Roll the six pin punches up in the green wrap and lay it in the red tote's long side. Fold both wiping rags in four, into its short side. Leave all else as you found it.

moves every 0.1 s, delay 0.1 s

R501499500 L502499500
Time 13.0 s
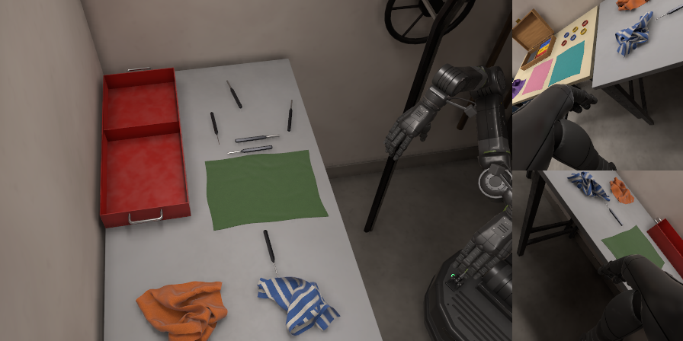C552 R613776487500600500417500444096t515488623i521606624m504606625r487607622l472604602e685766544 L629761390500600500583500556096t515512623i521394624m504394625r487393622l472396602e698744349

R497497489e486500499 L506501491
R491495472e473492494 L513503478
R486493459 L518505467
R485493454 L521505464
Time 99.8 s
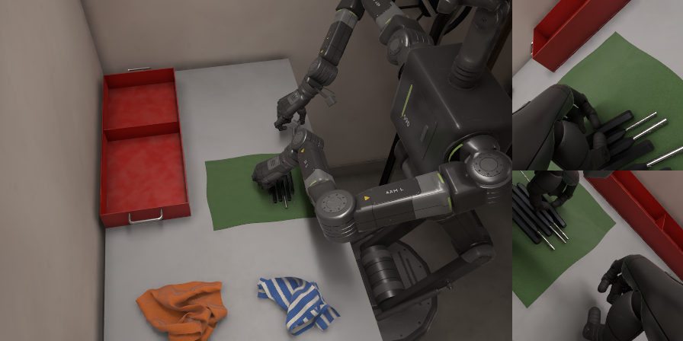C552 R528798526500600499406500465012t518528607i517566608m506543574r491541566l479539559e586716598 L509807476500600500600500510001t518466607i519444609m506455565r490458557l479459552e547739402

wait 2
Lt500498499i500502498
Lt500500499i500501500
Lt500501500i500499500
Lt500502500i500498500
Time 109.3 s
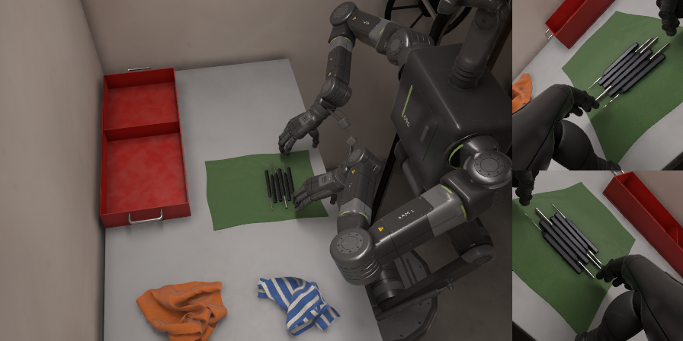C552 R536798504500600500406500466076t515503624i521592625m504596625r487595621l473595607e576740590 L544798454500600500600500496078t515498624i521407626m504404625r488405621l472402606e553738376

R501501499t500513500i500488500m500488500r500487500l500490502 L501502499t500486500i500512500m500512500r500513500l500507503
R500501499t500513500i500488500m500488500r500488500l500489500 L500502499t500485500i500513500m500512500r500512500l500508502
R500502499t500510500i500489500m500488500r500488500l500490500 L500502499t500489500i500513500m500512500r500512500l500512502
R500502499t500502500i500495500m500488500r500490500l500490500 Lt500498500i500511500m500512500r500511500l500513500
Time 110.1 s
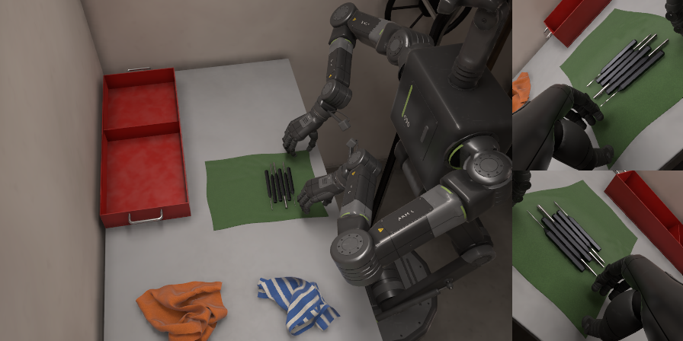C552 R537800504500600500406500466035t515522624i520571625m504572625r488572621l472574609e577740590 L544800454500600500600500496035t515478624i521429625m504428625r488428621l472424609e554740376

Rt501514497i500492498m500496499 L500502499t501486497i500508499m500505499
R501502499t500503500i500498500m500499500 L500502499t500499500i501500500m499500500
Rt500498500i501502500 L501502499i500498500m500499500
R501502498t500493502m500502501 L501502499t499507501
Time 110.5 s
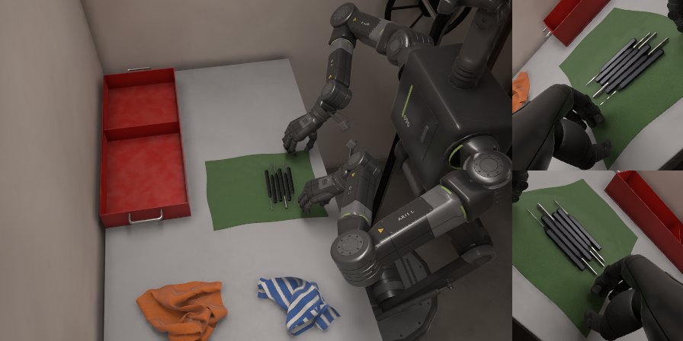C552 R537801505500600500406500466023t515529623i520566625m504569625r488571621l472573610e577740590 L544801454500600500600500496025t516472624i521433625m504431625r488429621l472427609e554740376

Rm500501500 L501502500m500499500
R500502499 L500502500
R500502500
L500501499
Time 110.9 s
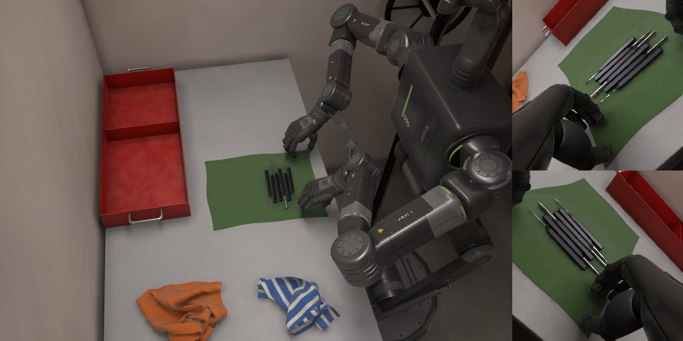C552 R537802504500600500406500466032t515523625i521570625m504570625r488571621l472573610e577741589 L544802454500600500600500496033t515477624i521429625m504429625r488429621l472427609e554741376

R501501499 L501501499
L501501499
hold
hold
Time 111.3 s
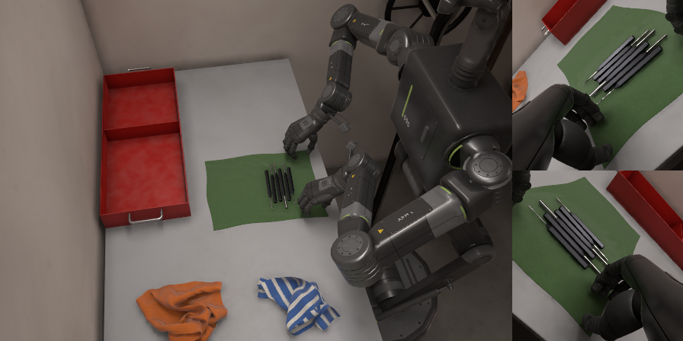C552 R537803504500600500406500466032t515523625i521570625m504570625r488571621l472573610e577741589 L544803454500600500600500496033t515477624i521429625m504429625r488429621l472427609e554741376

R500501500500501501500 L500502499
R500503500 L500504499500500501500
R500505499500500501500 L500505499
R500505499 L500504499500500501500
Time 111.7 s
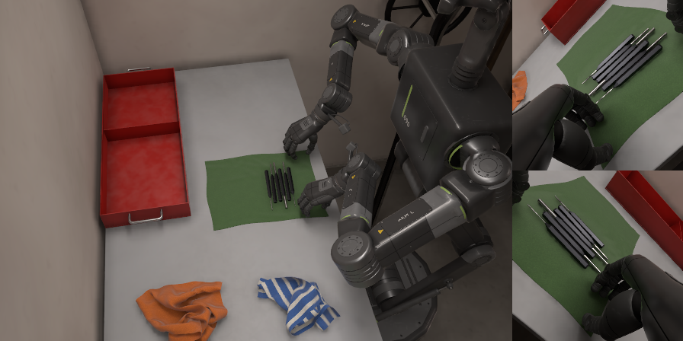C552 R537804504499600500406499467032t515523625i521570625m504570625r488571621l472573610e578742589 L544804454499600500600501496033t515477624i521429625m504429625r488429621l472427609e555742376

R500505499500500501500 L500505499500500501500
R500504499 L500505499
R500503499500500501500 L500503499500500501500
R500502499
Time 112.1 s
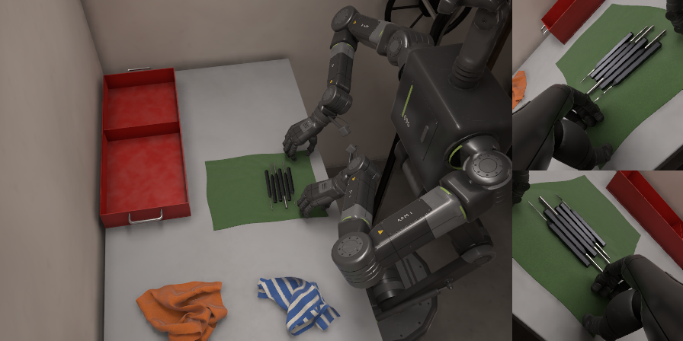C552 R537805504498600499406498467032t515523625i521570625m504570625r488571621l472573610e578743589 L544806454498600500600502496033t515477624i521429625m504429625r488429621l472427609e555743376

hold
Rt500500499
hold
Rt500506500i500496500m500495500r500496500l500496500 Lt501496500i500504500m500505500r500505500l500505500
Rt500504500
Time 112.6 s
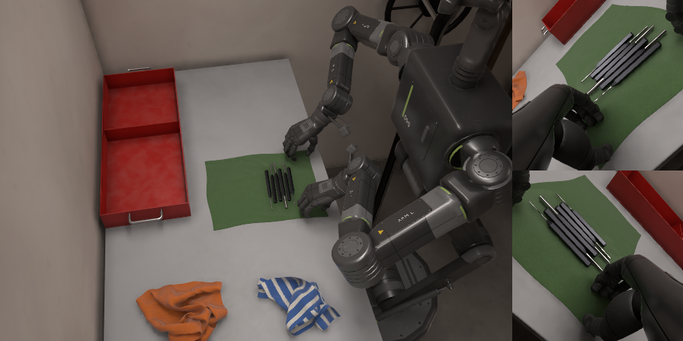C552 R537806504498600500406498466031t515523624i521569625m504569625r488570621l472572610e578743589 L544806454498600500600502496032t514477624i521430625m504430625r488430621l472428609e555743376

Rr500496500l500495500 Li500504500r500505500l500505500
Rt501505500i500496500m500495500r500496500l500495500 Lt500496500i500504500m500505500r500505500l500505500
Rr500496500l500494500 Li500504500r500505500l500505500
Ri500496500m500495500r500496500l500494500 Lt500497500i500504500m500505500r500505500l500505500
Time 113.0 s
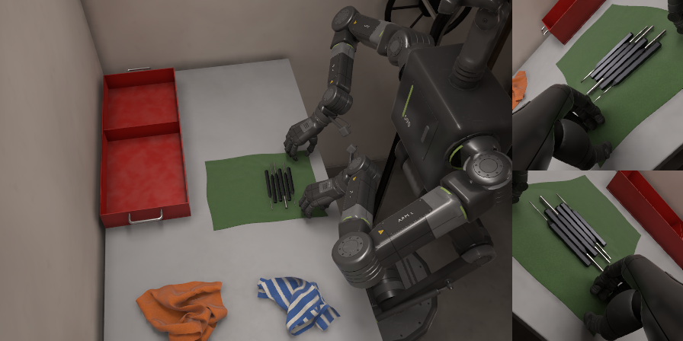C552 R537805504498600500406498466021t515527624i521564625m504563625r488565621l472565610e578743589 L544806454498600500600502496022t515473624i521436625m504437625r488437621l472435609e555743376

Rt500505500i500496500m500495500r500496500l500494500 Lt500496500i500504500m500505500r500505500l500505500
Rt500505500i500496500m500495500r500496500l500494500 Li500504500m500505500r500505500l501505500
Rt500505500i500496500m500495500r500496500l500494500 Lt500496500i500504500m500505500r500505500l501506500
Rt500505500i500496500m500495500r500496500l500494500 Lt500496500i500504500m500505500r500505500l500505500
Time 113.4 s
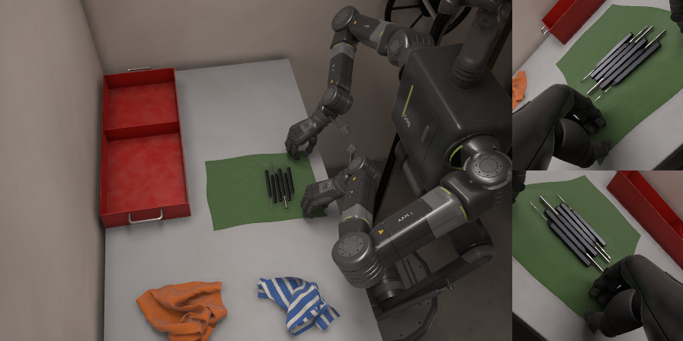C552 R537805504498600500406498466012t514531625i521560625m504557625r488560621l472558610e578743589 L544806454498600500600502496013t515470624i521440625m504443625r488443622l473441609e555743376

Rt501506500i500496500m500495500r500496500l501494500 Lt500496500i500505500m500505500r500505500l500505500
Rt501506500i500496500m500495500r500495500l501494500 Lt501495500i500505500m500505500r500505500l500505500
Rt501506500i500495500m500495500r500495500l501495499 Lt501495500i500505500m500505500r500505500l500505500
Rt500506500i500495500m500495500r500495500 Lt501495500i500505500m500505500r500505500l500505500
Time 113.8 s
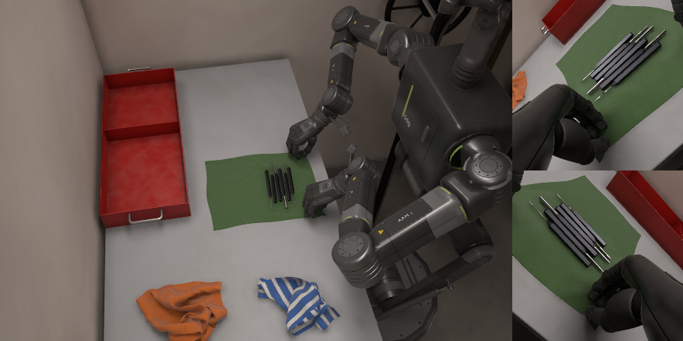C552 R537805504498600499406498466001t515537625i521555625m504551625r487554621l473550610e578743589 L544806454498600500600502496003t515465624i521446625m504449625r487449622l472448609e555743376

Rt500506500i500495500m500495500r500495500 Lt500495500i500505500m500505500r500504500
Rt500507500i500495500r500495500 Lt500495500i500506499
Rt500507500i500495499r500495500 Lt500494500
Ri499498499 Lt500494500
